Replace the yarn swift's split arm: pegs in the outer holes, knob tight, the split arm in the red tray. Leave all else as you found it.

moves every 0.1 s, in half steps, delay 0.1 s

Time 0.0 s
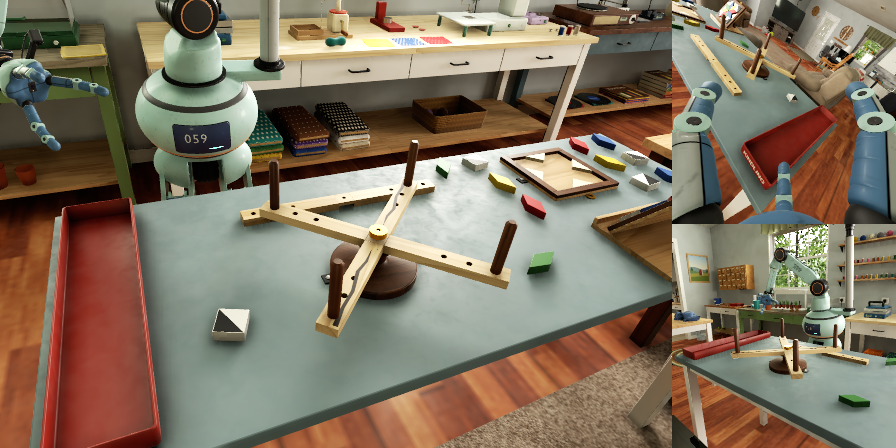C535 R376589462586519454452504412142t500418647i571541647m429541647e361501508

hold
B505499502
B517497507
B532495514
B545494519
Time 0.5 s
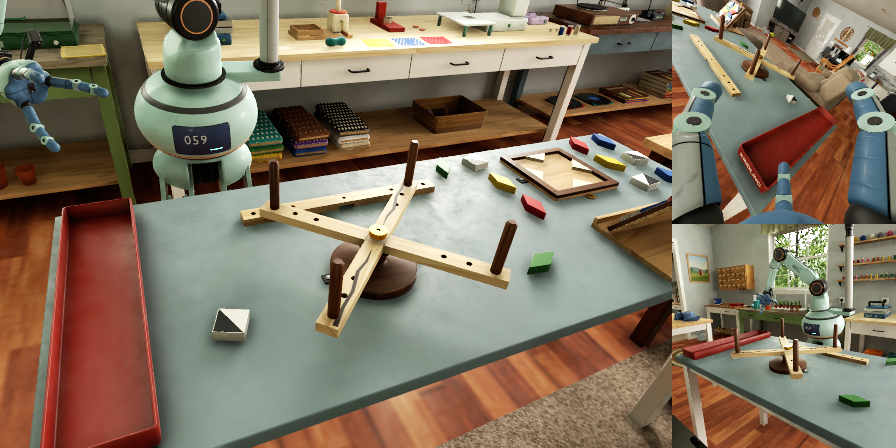C535 R378589458587519455453503412142t500418647i571541647m429541647e361501505

B552493522
B553493523
B548493521
B535495515
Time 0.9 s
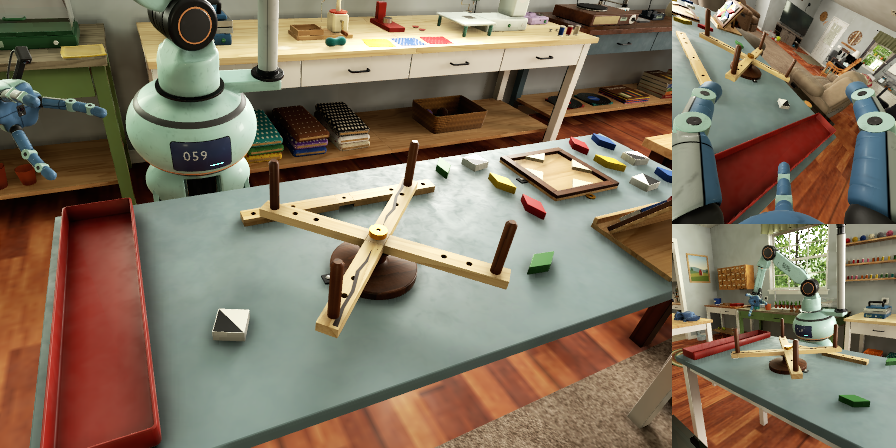C535 R388589433590519461459504409142t500418647i571541647m429541647e368501480

B520497509
hold
hold
hold
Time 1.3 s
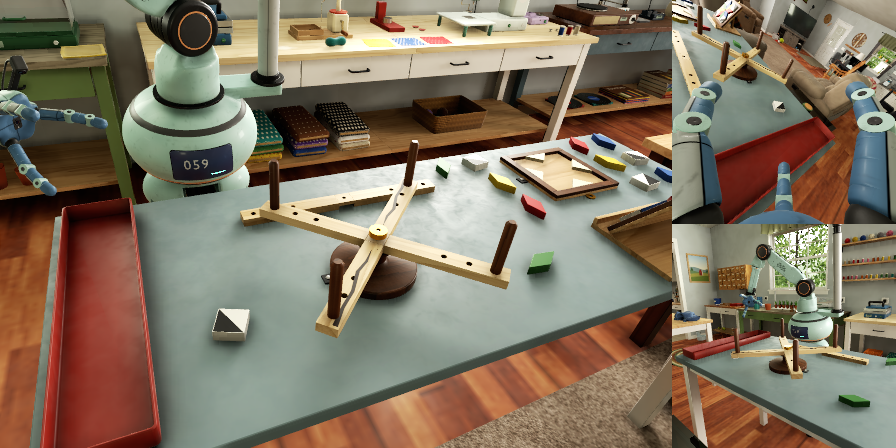C535 R392589425591519463461504408142t500418647i571541647m429541647e372501469

hold
hold
hold
hold
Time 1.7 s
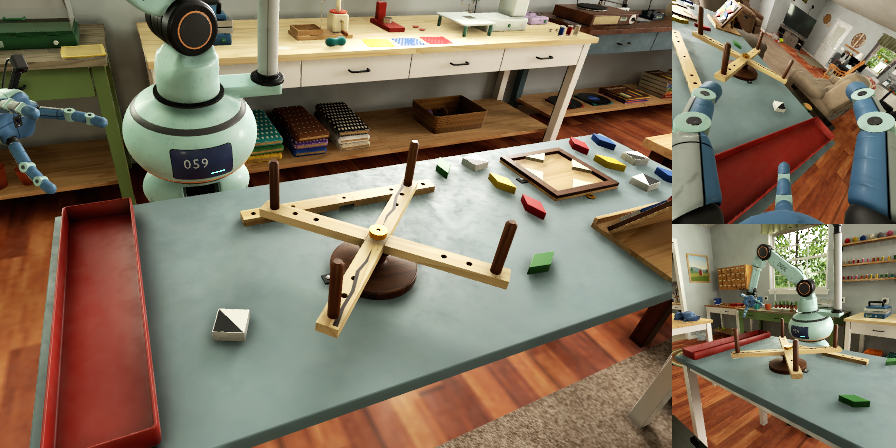C535 R392589425591519463461504408142t500418647i571541647m429541647e372501469

R514500495t500504500i496498500m504498500
R531500484500496502500t500512500i490494500m510494500
R556500471498486508500t500512500i490494500m510494500
R577498461495472514500t500509499i491495499m509495499
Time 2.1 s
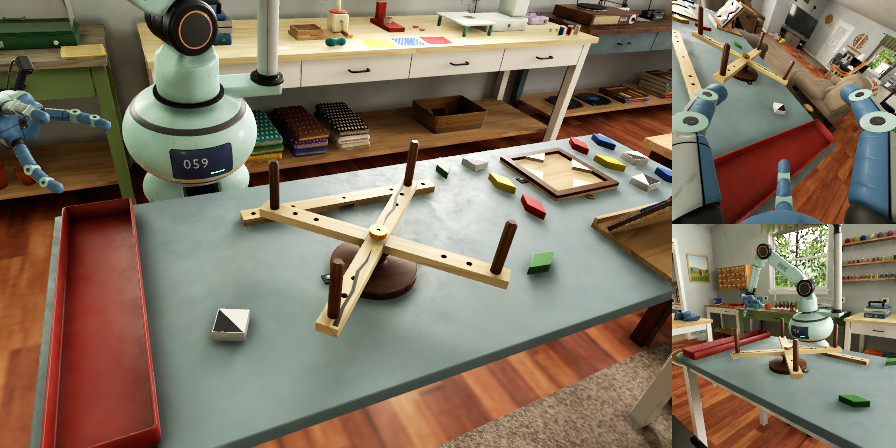C535 R399589422592521467466502406126t500429647i562536647m438536647e376500466

R589494453493456522500t500506500i491495500m509495500
R593494450490442527500t500505500i490495500m510495500
R597490450486436531500t500506500i490494500m510494500
R597490448484434533500t500507500i490494500m510494500
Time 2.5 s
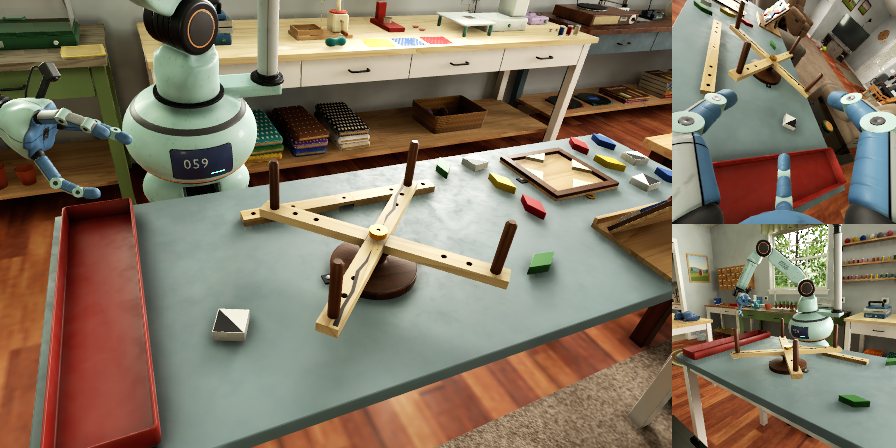C535 R416589413593535498500494400107t500435647i552530647m448530647e388498460

R597488450480436531500t500508500i490494500m510494500
R597488450476436531500t500508500i490494500m510494500
R599488452474436530500t500508500i490494500m510494500
R601488452472438528500t500508500i490494500m510494500
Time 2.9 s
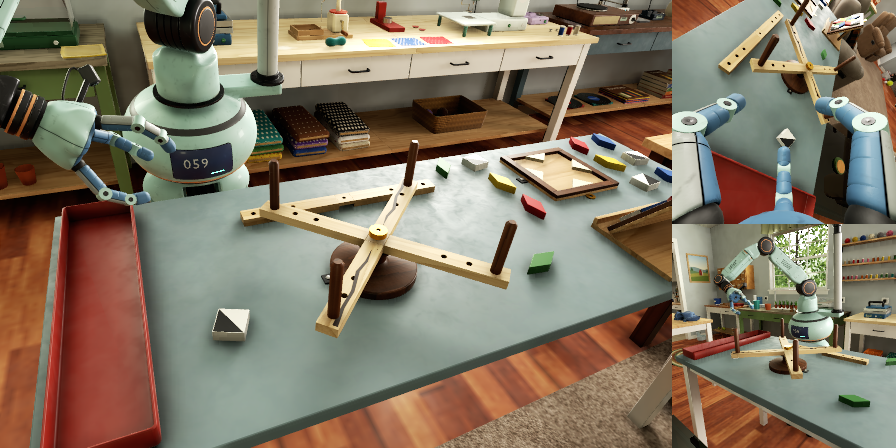C535 R440586402570562536556484419079t500446647i539522647m461522647e412500452

R601488452468440526500t500509500i489494500m511494500
R601488452464440526500t500511500i489494500m511494500
R601488452462440524500t500512500i495497500m505497500
R603490454463442522500t500512500i496498500m504498500
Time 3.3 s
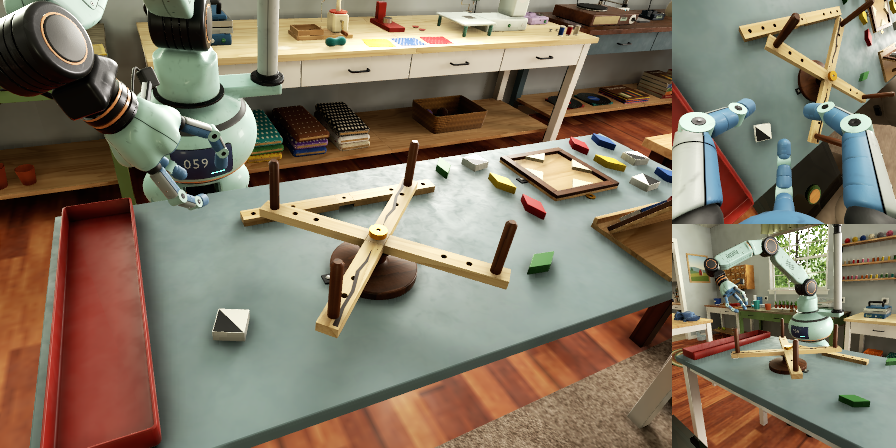C535 R462585392536583542589483458053t500459647i527516647m473516647e430505448

R603492456459442518500t500512500
R603496456457442515500t500506499i490494497m510494497
R603498456455444513500t500504500i499499500m501499500
R603504456453448511500
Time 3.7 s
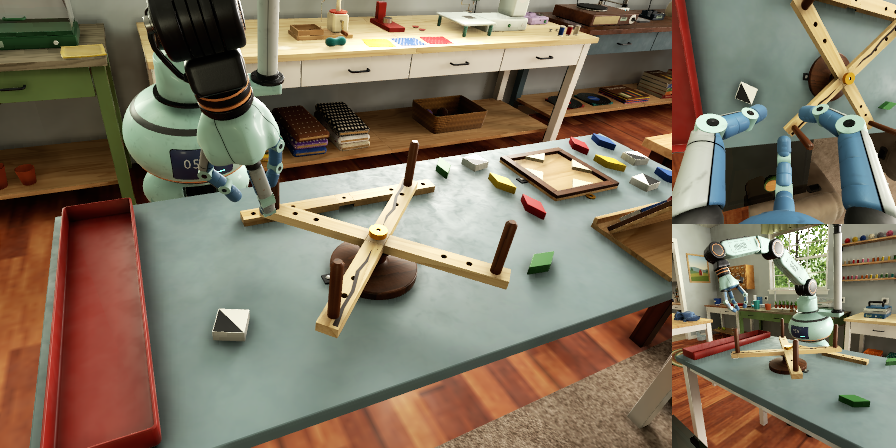C535 R484584382509597523599489505037t500470646i521512646m479512646e447512448

R597514458457456507500i504502501
R587522461466464504500
R566536470478476503500
R541544478488488501500
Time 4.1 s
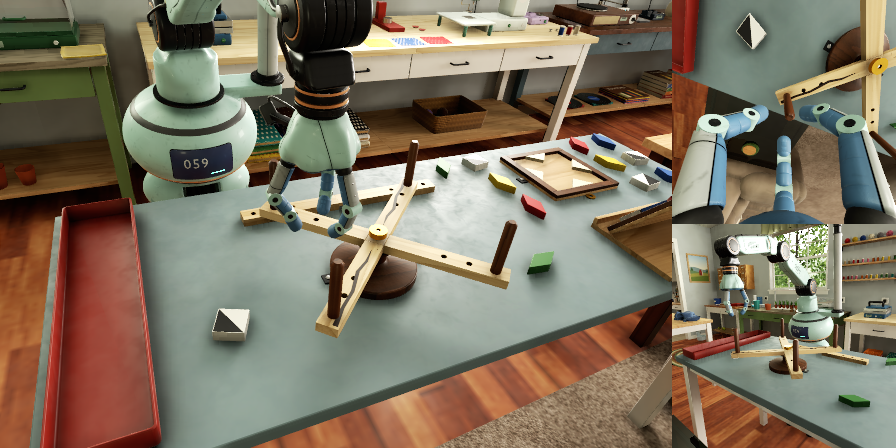C535 R501587374502600501594498533042t500471647i525514647m475514647e457516450

R519540487494496500500
R504528496
R498514500
hold
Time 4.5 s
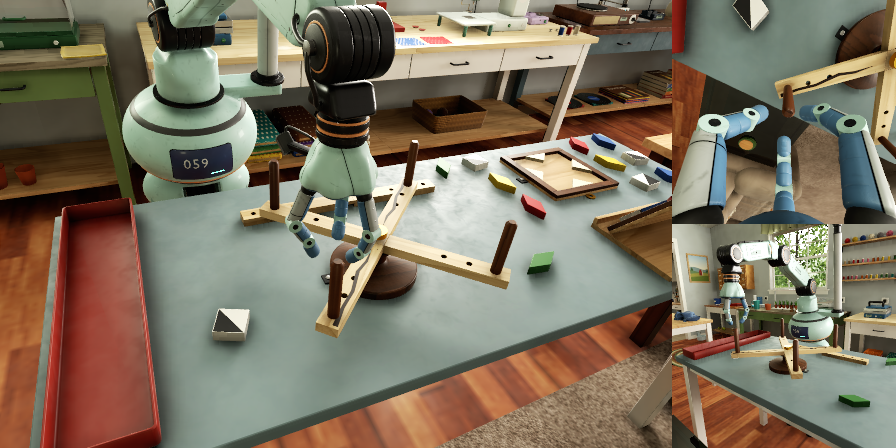C535 R505594372501600497593500536042t500471647i525514647m475514647e461521449

hold
hold
hold
R504512502
R508528502t500505500i496498500m504498500
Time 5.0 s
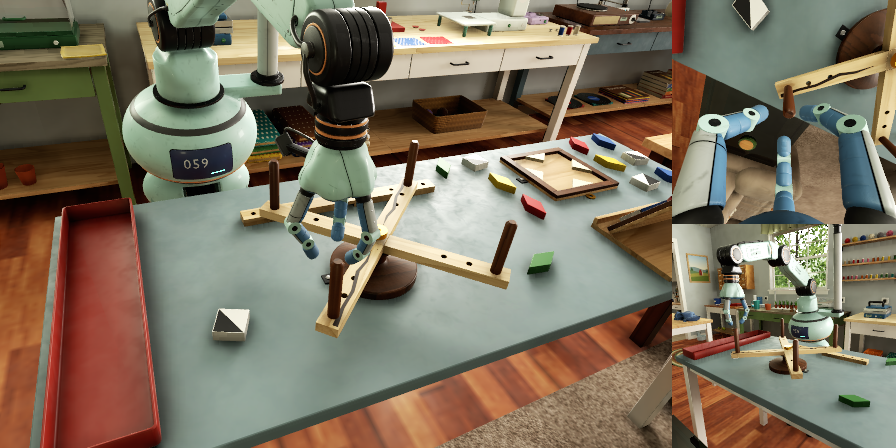C535 R505595372502600497593500536042t500471647i525514647m475514647e461522449

R508546502t500507498i491495497m509495497
R508558502t500504500i496498500m503498500
R504566502t500507497i491495496m509495496
R502566500t500499501i502501501m499501501
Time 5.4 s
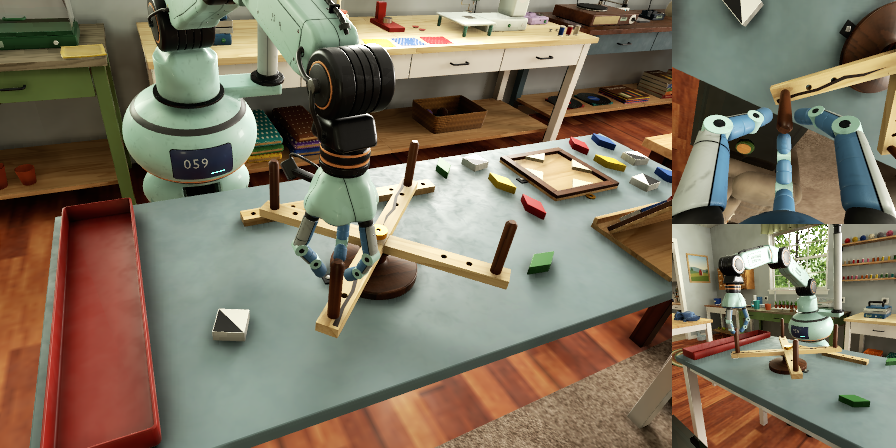C535 R507606373501600497593500536029t500477646i519511646m481511646e462524448

R500550500m498501501
R500534500i504502502
R500518500t500499500
hold
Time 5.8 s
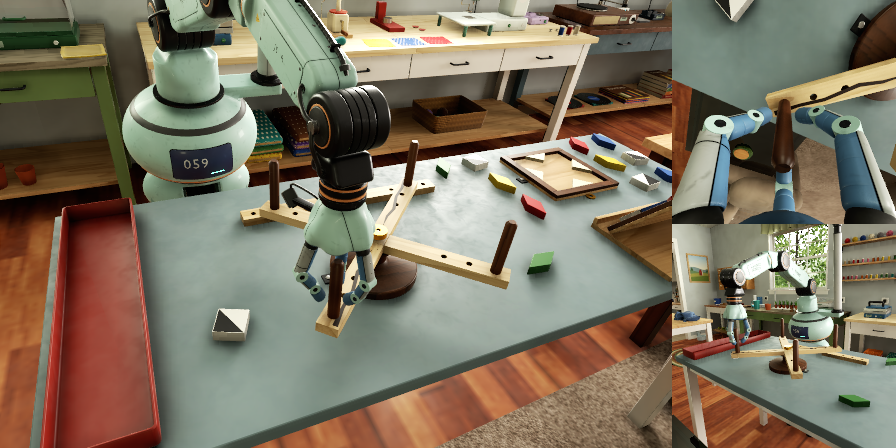C535 R507616373501600497593500536031t500476647i520512646m480511646e463528446

hold
Rt500505500i496498500m504498500
Rt500504500
Rt500504500m504498500
Rt500504500i496498500m504498500
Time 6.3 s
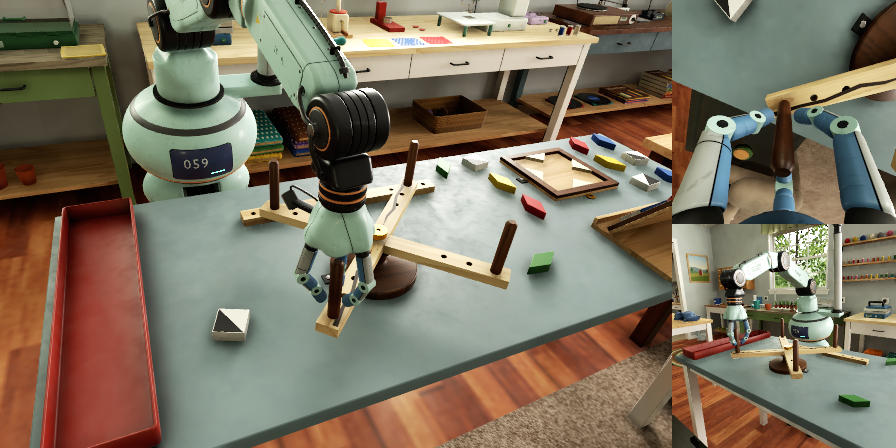C535 R507616373502600497593500535024t500480646i518510646m483510646e463529446

Rt500504500i496498500m504498500
Rt500504500i496498500m504498500
Rt500504500i496498500m504497500
Rt500501499i499499499m501499499
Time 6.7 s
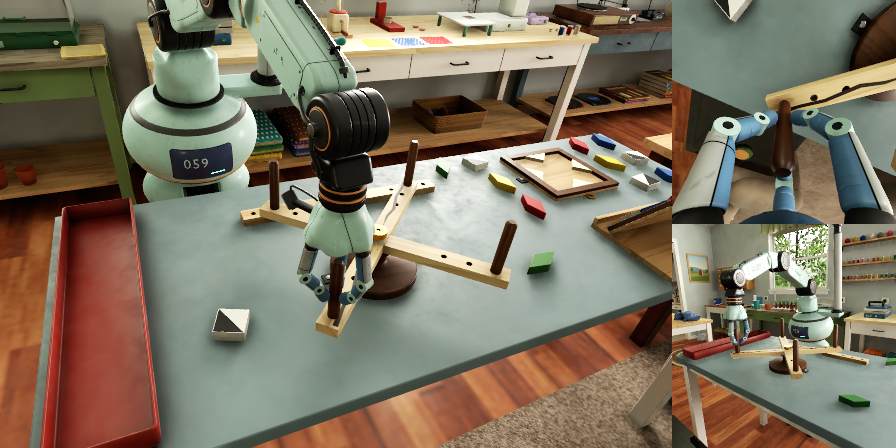C535 R507616373502600497593500535016t500484647i514509647m487508647e463529446

Rt500510495i487492492m513492492
Rt500519489i476486483m524486483
Rt500525485i470482476m530483476
hold
hold
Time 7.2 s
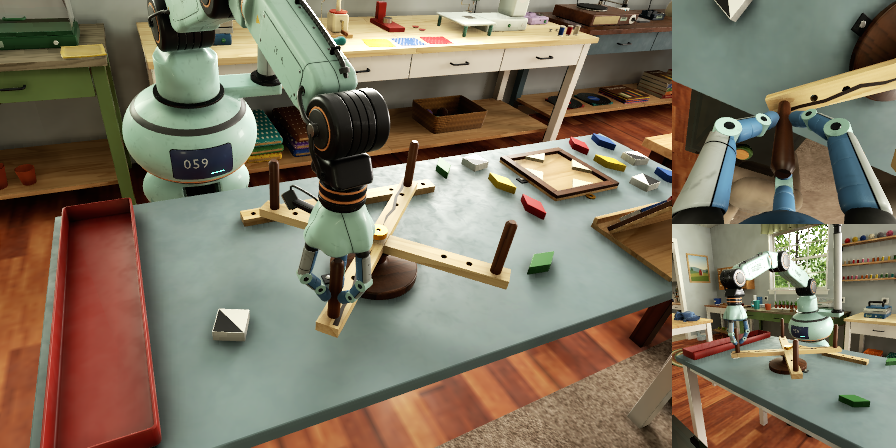C535 R507616373502600497593500535012t500485646i513507645m489507645e463529446

R500488500
R500476500
R500468500
R500464500
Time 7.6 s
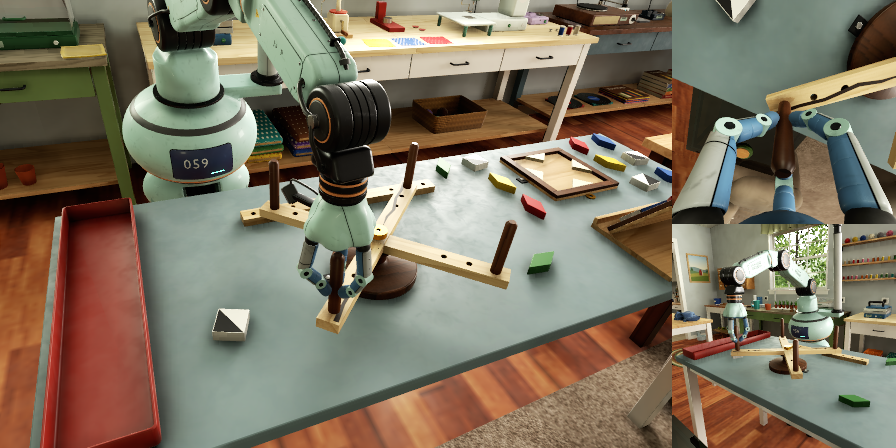C535 R507613373501600497593500535012t500486645i513507646m489507645e463528447

R504456502
R511452509
R534450528500496500500
R557450548500490500500
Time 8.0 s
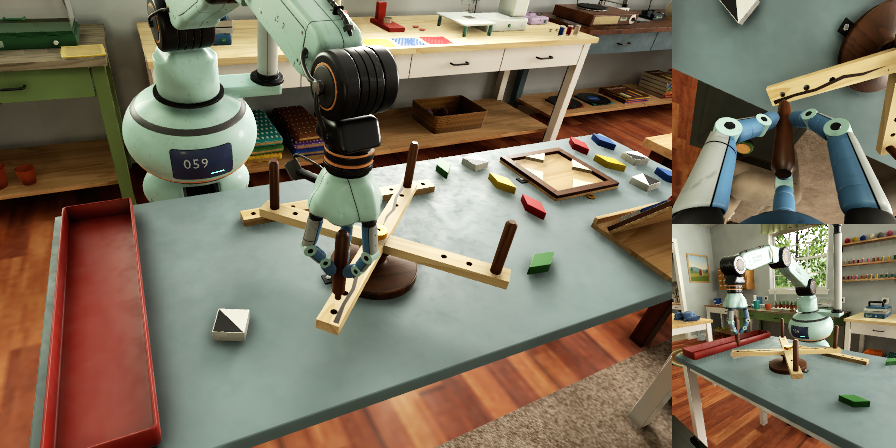C535 R508603374502600497593499536012t500486645i513507645m489507645e463524448

R572456564500484500500
R574468575502480500500
R573476581502476500500
R571482582500474500500
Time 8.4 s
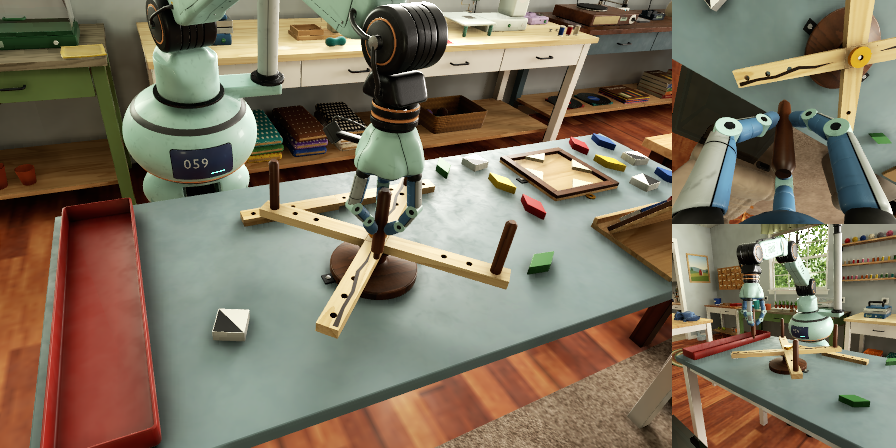C535 R524594389502600498588499547012t500486645i513507645m489507645e468517456

R569490588500474500500
R565494590500474500500
R562498594502474500500
R558500596502474500500
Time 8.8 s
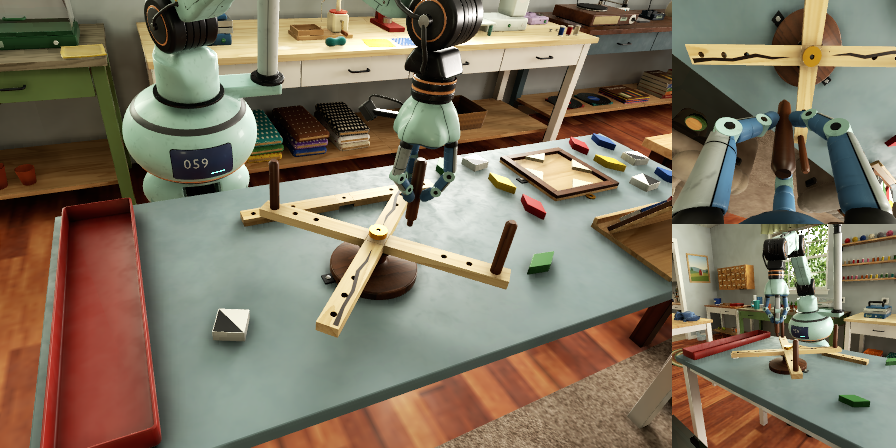C535 R538592408502600497577500564012t500486645i513507645m489507645e474511466

R554504597502474500500
R548506597500474500500
R546510601500474500500
R542512603502474500500
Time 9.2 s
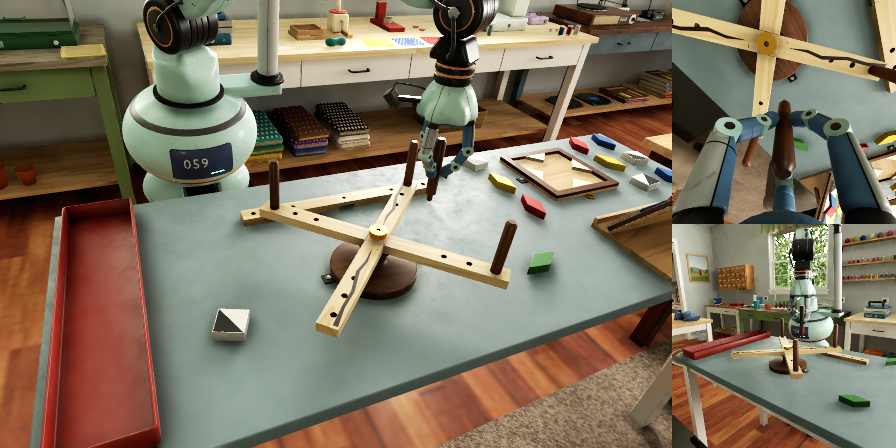C535 R551594432502600498561500579012t500486645i513507645m489507645e479505478

R538516602502474500500
R534520604502474500500
R530522604500474498500
R526526604500474498500
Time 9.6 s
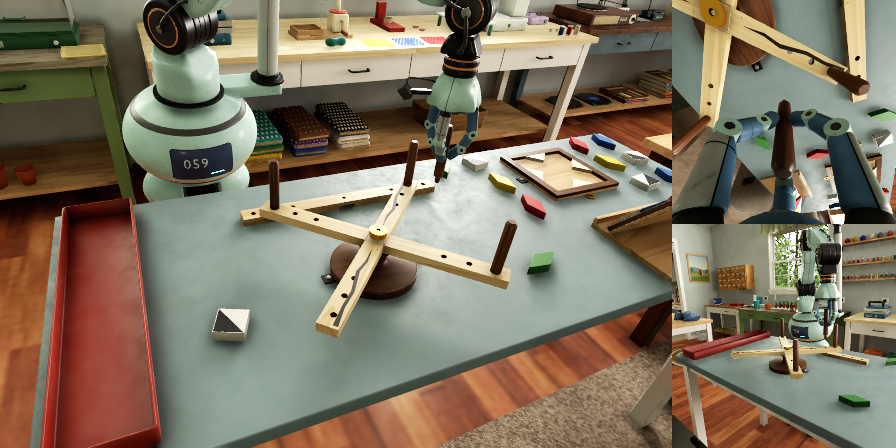C535 R558597453502600499546500589012t500486645i513507645m489507645e482503485

R520530605502474500500
R516534605502474500500
R512538605502474500500
R508544601500476500500
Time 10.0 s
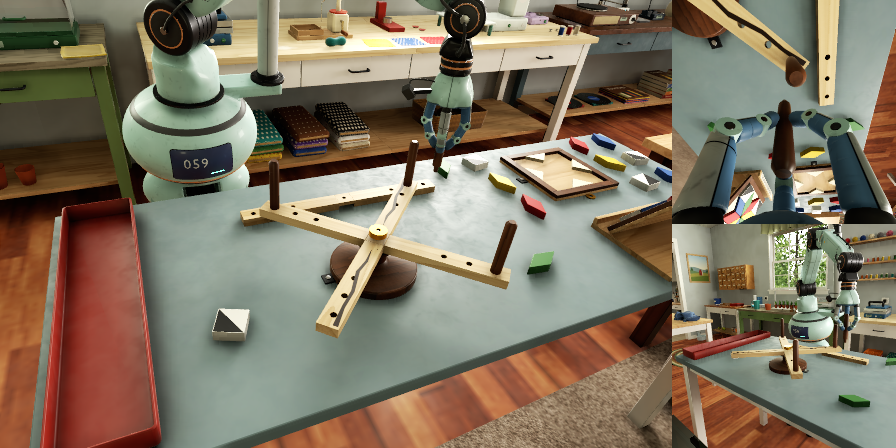C535 R562605478502600500526500597012t500486645i513507645m489507645e486501496

R502552596500480500500
R499556586502484500500
R498558562
R498556536500496500500
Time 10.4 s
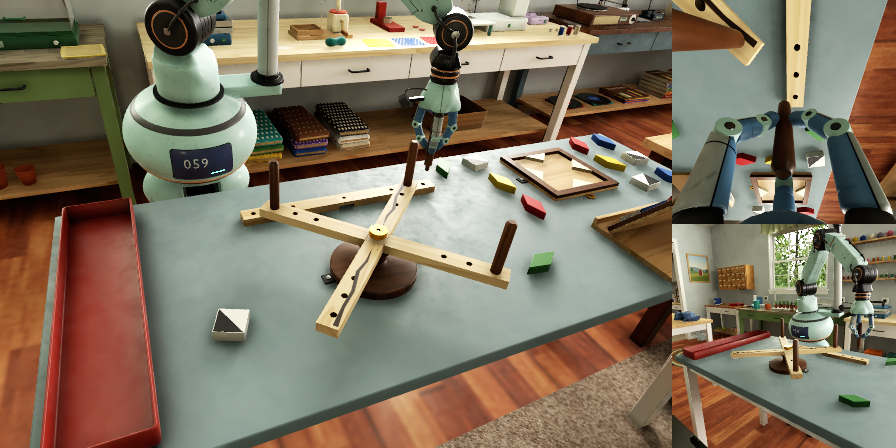C535 R562617497502600500514500599012t500486645i513507645m489507645e490504503

R499542516
R498528506
R500514500
R500504498
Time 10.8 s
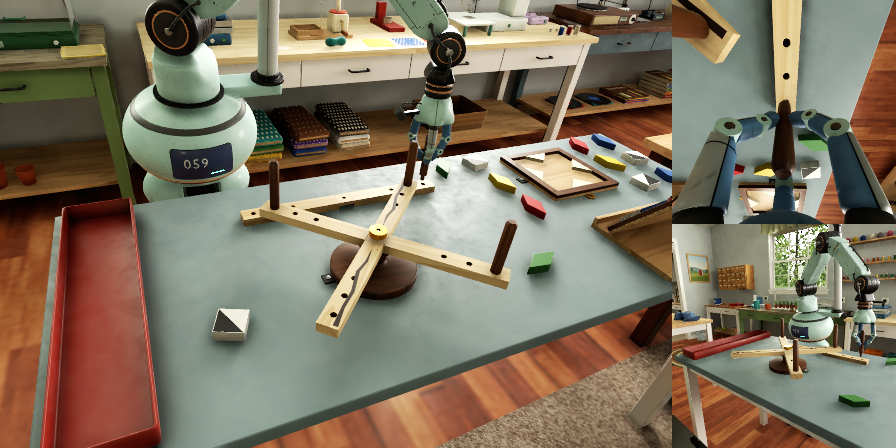C535 R562624499502600500513500599012t500486645i513507645m489507645e492506504

hold
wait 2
R502502500
R504504502
R506506506
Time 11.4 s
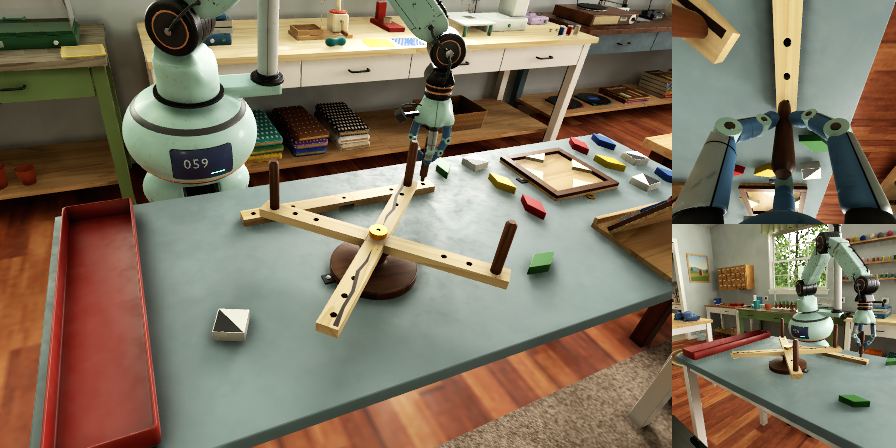C535 R562624499502600500513500599012t500486645i513507645m489507645e493507504

R506508506
R506508504
R504508502
R502510502498500500500
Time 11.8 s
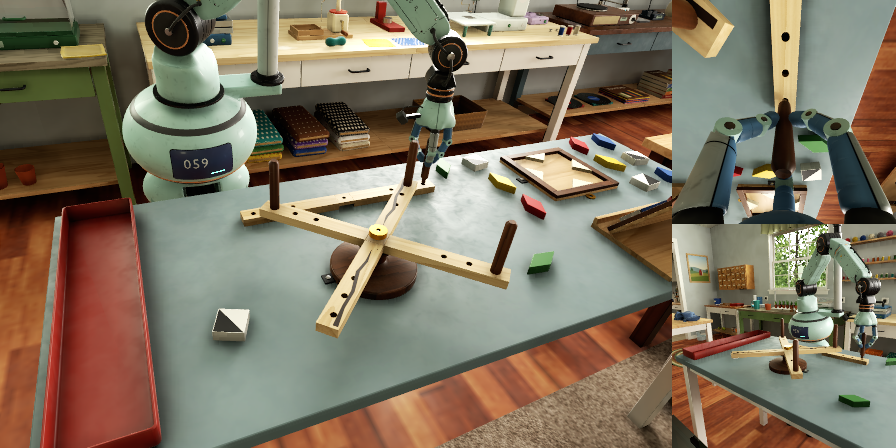C535 R563626500502600500513500599012t500486645i513507645m489507645e494508504

R502510502
R500510502
R500510500
R500512500
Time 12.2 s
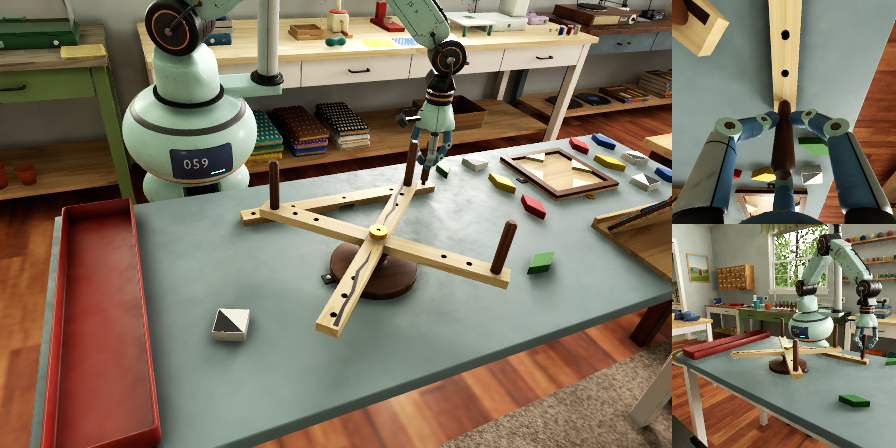C535 R564629500502600499513501599012t500486645i513507645m489507645e495510505

R500512500
R500512500m529485478
R500512500
R500512500
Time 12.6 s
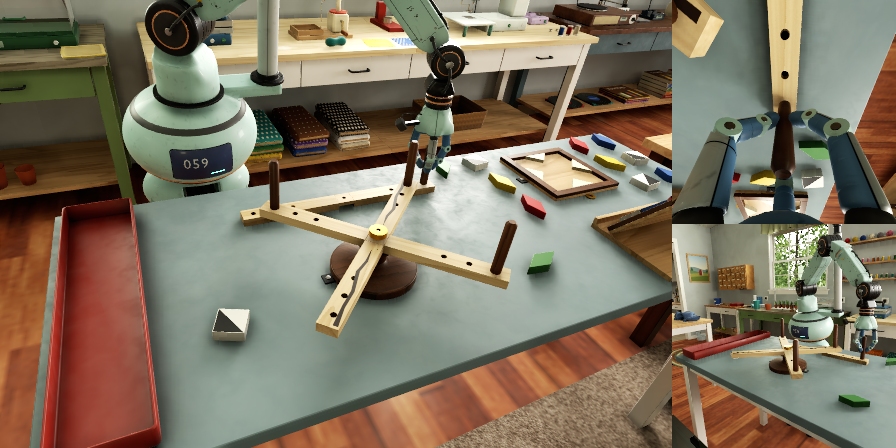C535 R563631500502600499513501599012t500486645i513508645m489507645e496511505

R500512500
R500512500
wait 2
R502510500t500512494i484490491m516491491
Rt500500501i499500500m501500500
R500510500t500498500i501501500m498501500
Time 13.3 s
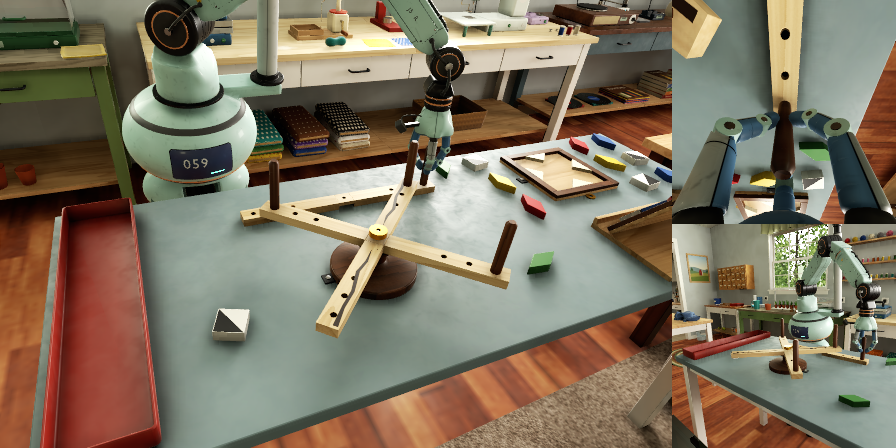C535 R564631500502600499513501599013t500485645i513508646m489507645e496512505

Rt500496500i503502500m496502500
Rt500491499i507504500m491505500
Rt500490500i509504500m490505500
R500498500t500494501i506503501m493504501
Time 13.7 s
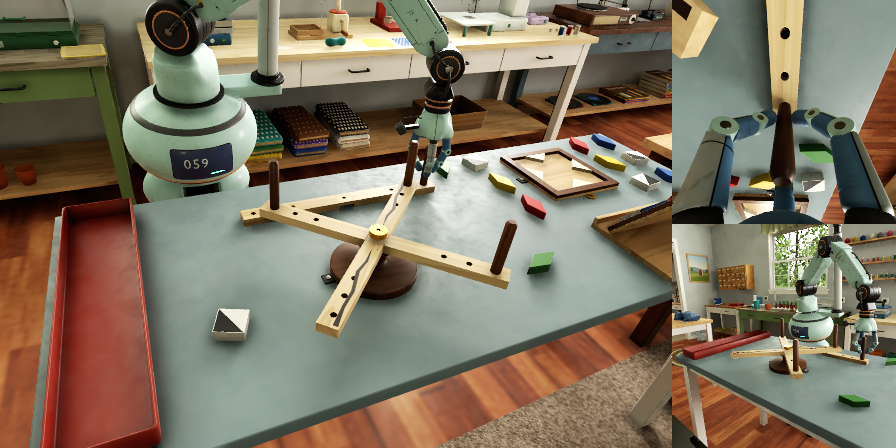C535 R564633500502600499513501599026t500478646i518511646m483510646e497512504

R500496500t500495501i505503501m494503501
R500486500
R500470500
R500446500
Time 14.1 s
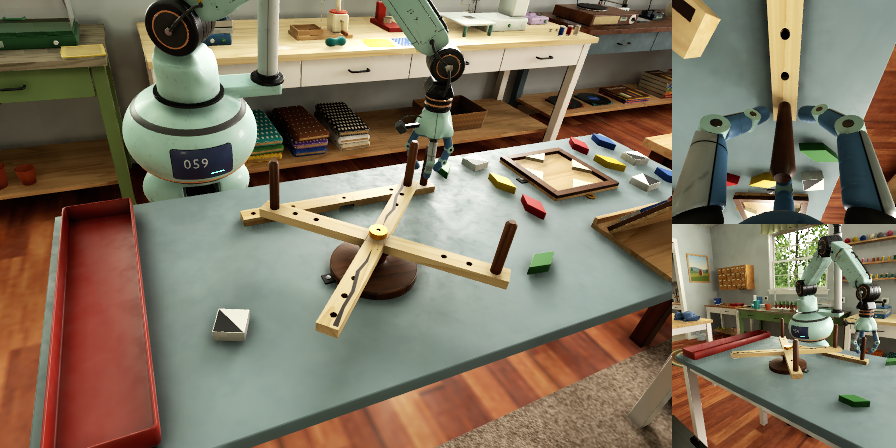C535 R564631500502600499513501599040t500472647i524514647m476514646e496511505

R500424500500502500500
R500412500500508500500
R500406500500518502500
R498398498502532502500
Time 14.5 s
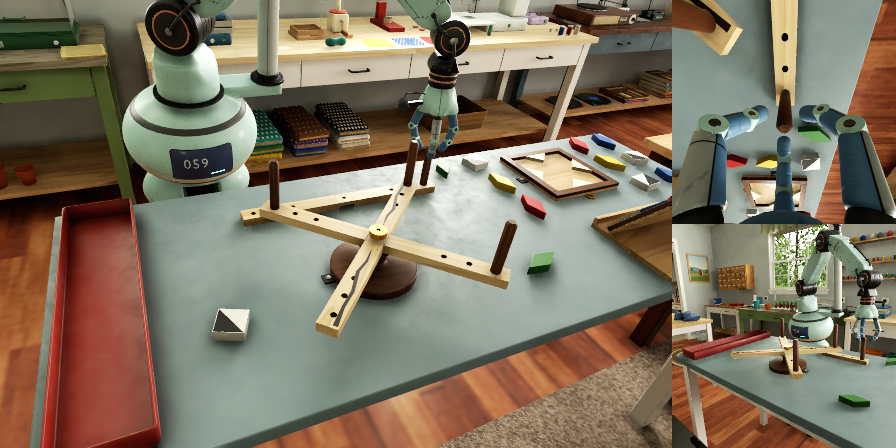C535 R564613500502600499518501598041t500471647i525514647m475514647e489501506

R496396496502546502500
R496394492500554500500
R495394490500556502500
R489396483502556502500
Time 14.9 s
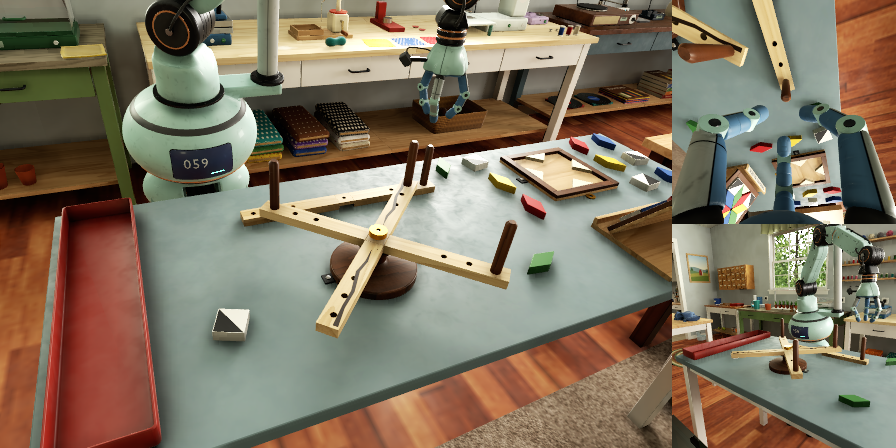C535 R563593499502600499546500589041t500471647i525514647m475514647e483494506

R484402473502556502500
R473424452500556500500
R462456436500556500500
R456506427502556502500
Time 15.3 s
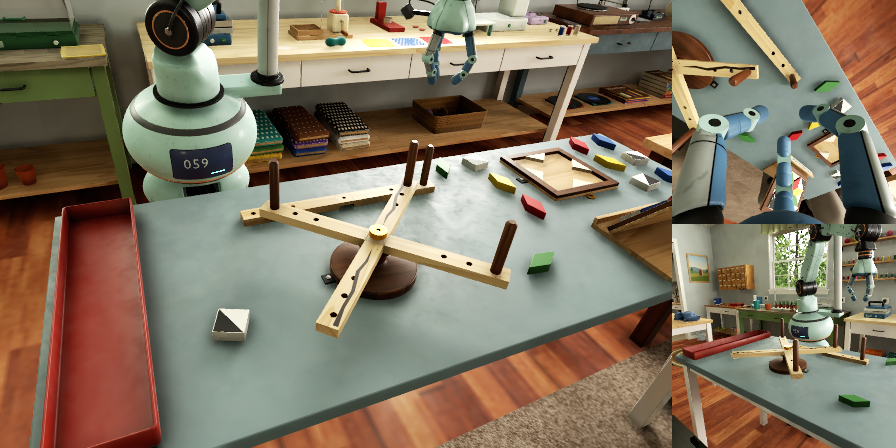C535 R558572491501600499582500558041t500471647i525514647m475514647e473487503

R460550429502554502500
R466574438500552500500
R469578448500546500500
R476568462500530500500
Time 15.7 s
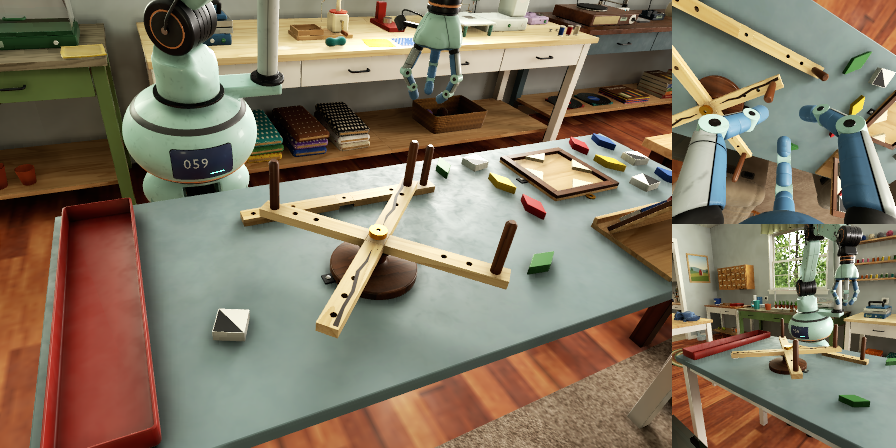C535 R551580478500600500597500525041t500471647i525514647m475514647e471487499

R484558473498516500500
R493540488498506500500
R498526496
R500512500
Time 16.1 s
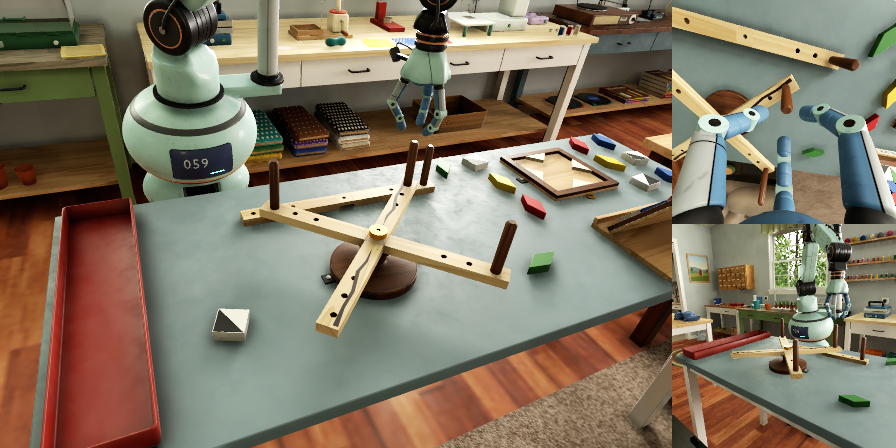C535 R547594472500600500600500509041t500471647i525514647m475514647e473490495

hold
hold
hold
hold
R502512500
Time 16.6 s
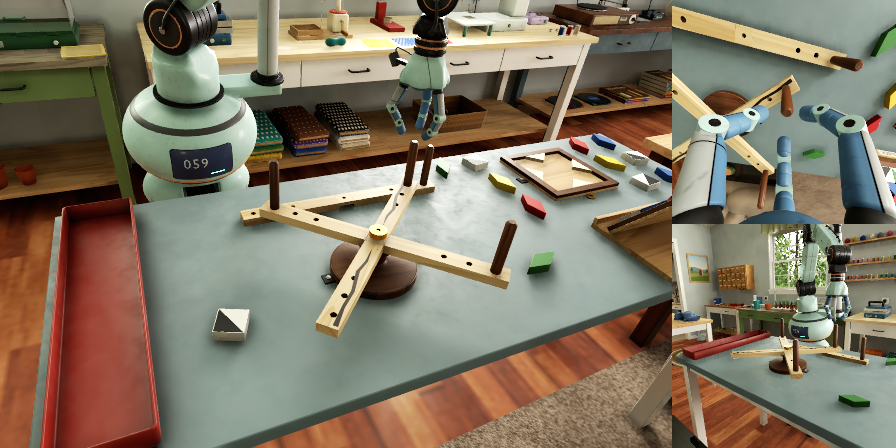C535 R547595472500600500600500510041t500471647i525514647m475514647e473490495

R504528502t500505500i496498500m504498500
R504546504t500507498i491495497m508495497
R504558504t500504500i497498500m503498500
R502566502t500507497i491494496m509495496
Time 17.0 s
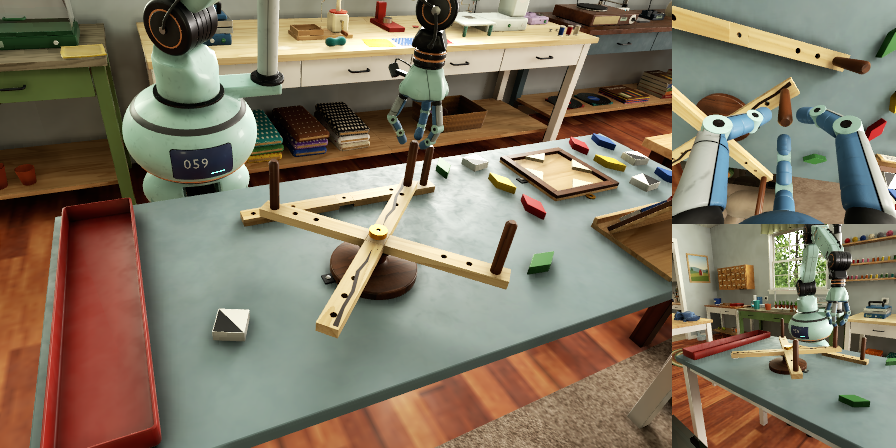C535 R547604472500600500600500510029t500477646i519511645m481511645e477494494

R502562500t500499501i501500501m498501501
R500550500i502501501m498501501
R500536500
R500518500m498501501
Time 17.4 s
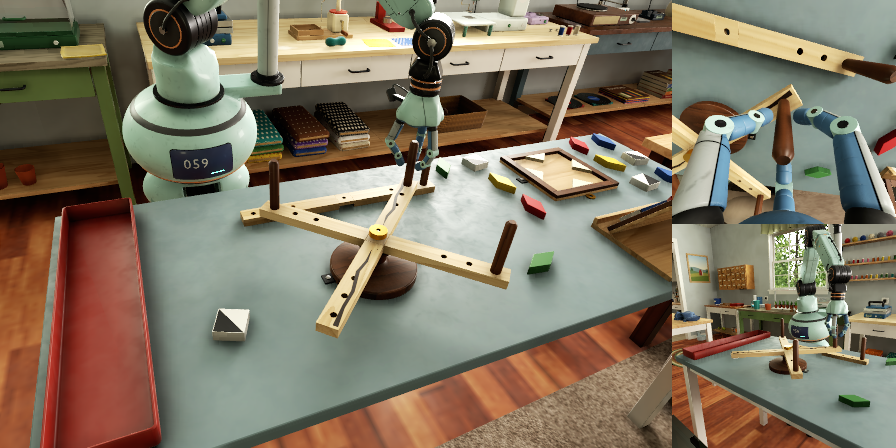C535 R548614472500600500600500510029t500477646i519511646m480511646e481498492

hold
hold
Rt500505500i496498500m504498500
hold
Rt500505500i496498500
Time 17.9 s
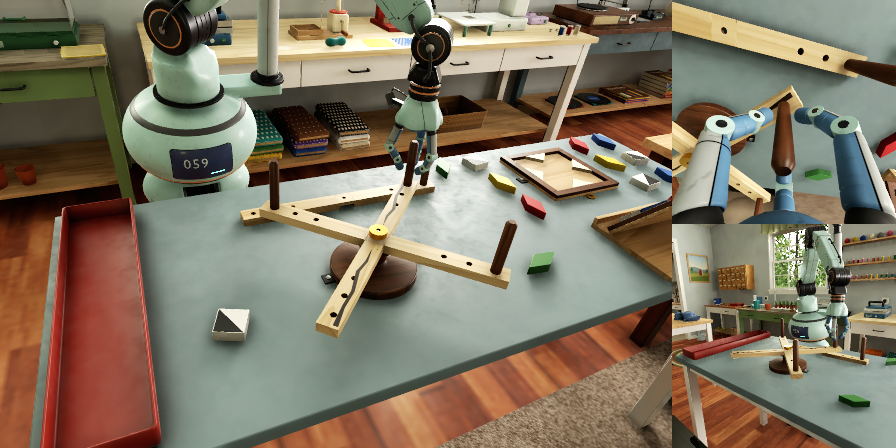C535 R548616472500600500600500510027t500478647i519511646m481511646e482499492

Rt500505500i496498500m504498500
Rt500505500i496498500m504498500
Rt500505500i496498500m504498500
Rt500505500i496497500m504498500
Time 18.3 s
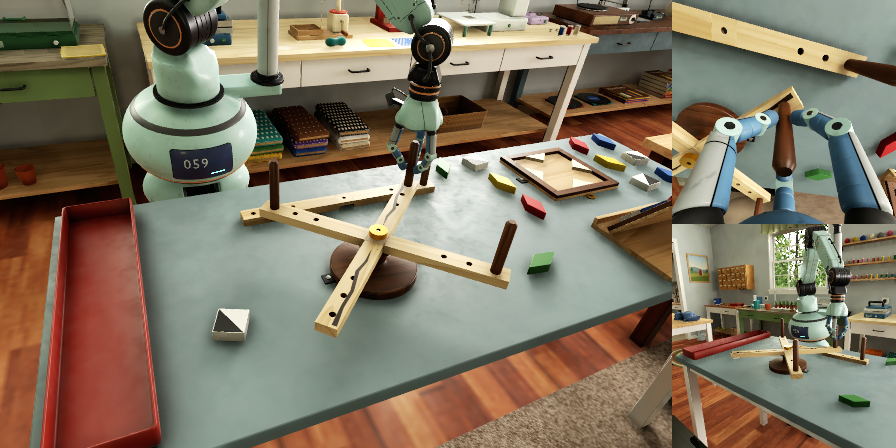C535 R548616472500600500600500510017t500484647i514508647m485509647e482499492

Rt500505498i494496497m506496497
Rt500514492i481489488m518489488
Rt500523485i471483477m529483478
Rt500525483i470483475m530482475
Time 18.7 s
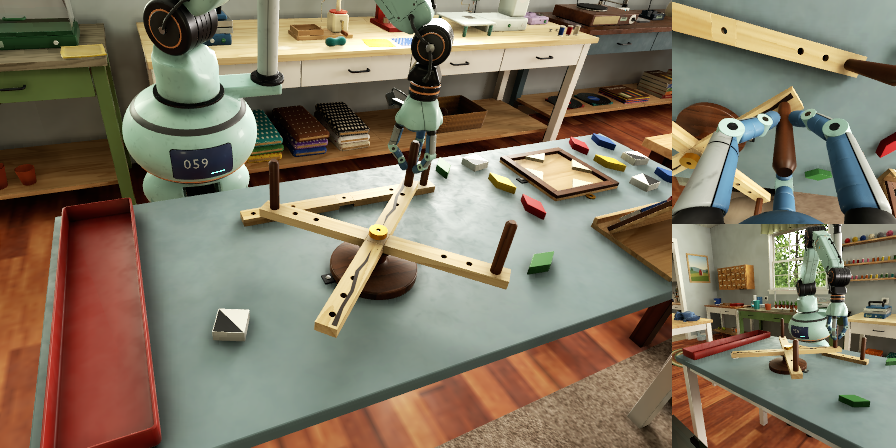C535 R548616472500600500600500510013t500487646i512507646m487508646e482499492

Rt500524484m530483476
Rt500523485i471483476
Ri471483477
hold
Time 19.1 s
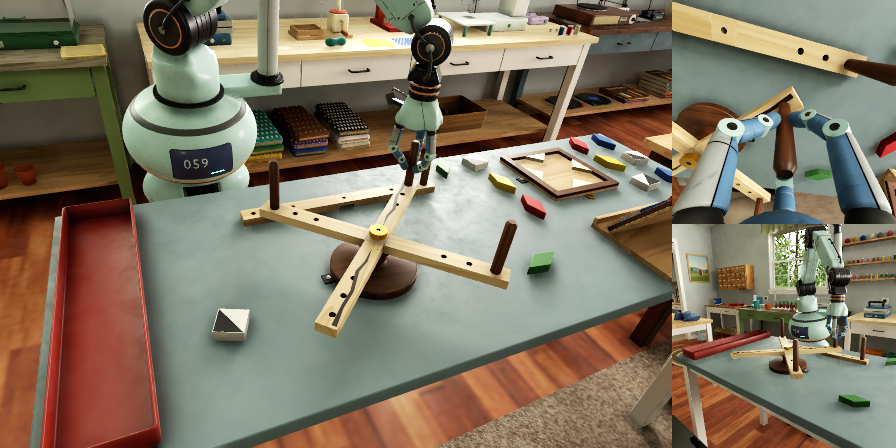C535 R548616472500600500600500510012t500487646i512507646m487508646e482499492

R500498500
R500488500
R500478500
R500470500
R498464500
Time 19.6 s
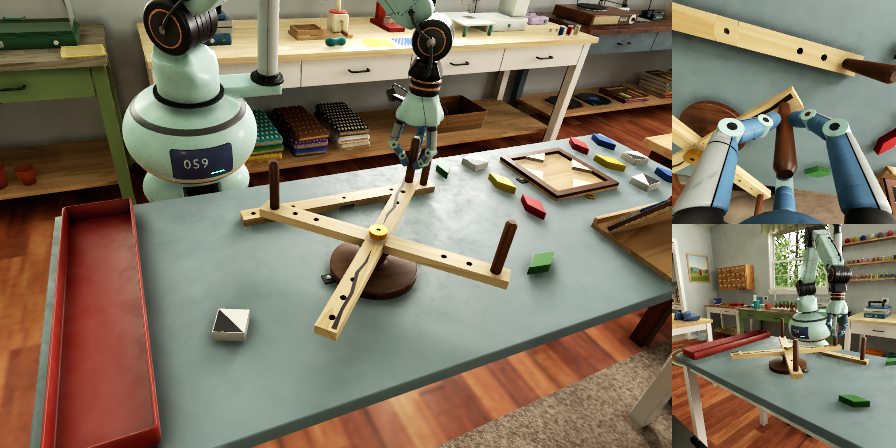C535 R548612472500600500600500510012t500487646i512507646m487508646e480497493

R494458502500502500500
R480456505500504500500
R447466509500518500500
R417478511500534500500
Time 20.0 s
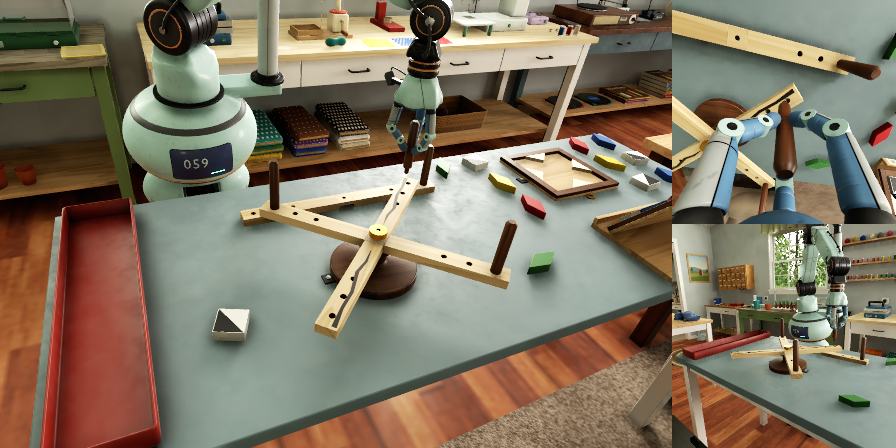C535 R544604473500600500600500507012t500487646i512507646m487508646e476493494

R397488510502548500500
R389498505502556500500
R388506499500562502500
R390510495500562502500
